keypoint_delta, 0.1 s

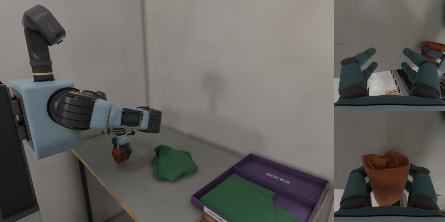R -254 518 944, 0 100 0, 73 0 -69, 24, tips 18 -21 131, 19 20 131, -19 19 131, -19 -19 131. L -374 438 1113, 19 96 -18, 69 -26 -67, 56, tips 18 36 131, 19 -36 131, -19 -36 131, -19 36 131. Base. Camera 574, -1 27 96, 100 3 0

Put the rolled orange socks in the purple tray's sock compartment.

R504468495505499498498499504t500500500i500499500m500499500r500501500 L500500500503499497497501503t500500500i500500500m500500500
